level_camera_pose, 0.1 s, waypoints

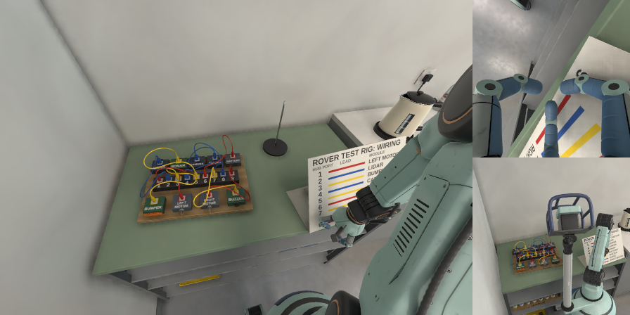R 362 676 265, -3 99 10, -17 -10 98, 27, tips 0 -22 133, 19 11 132, -19 11 132. Base. Camera 1554, 0 73 68, 100 0 0
R590669316497599510483490598027t500500500i500500500m500500500 B500500500

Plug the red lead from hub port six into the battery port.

B501501500
